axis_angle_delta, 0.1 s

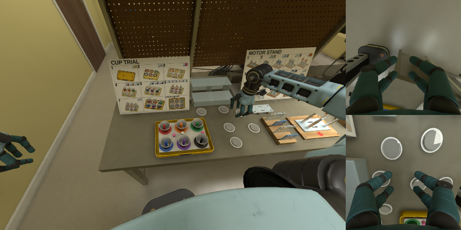R 406 -483 78, -2 -5 -100, -99 17 1, 44, tips 19 -30 131, 19 30 131, -19 30 131, -19 -30 131. L 409 420 161, 0 0 -100, 98 17 0, 24, tips 19 20 131, 19 -20 131, -19 -20 131, -19 20 131. Base. Head -18 52. Camera 124 -23 569, 58 -19 -79, -31 -95 0

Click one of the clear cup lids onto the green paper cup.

right position: 1.7 -5.6 -0.7; rotation: 0.92 -0.39 0.00 2.5; gripper: 4.4; index: 0.0 0.0 0.0; middle: 0.0 0.1 0.0; ring: 0.0 -0.1 0.0
left middle: 0.0 0.0 0.0; ring: 0.0 0.0 0.0
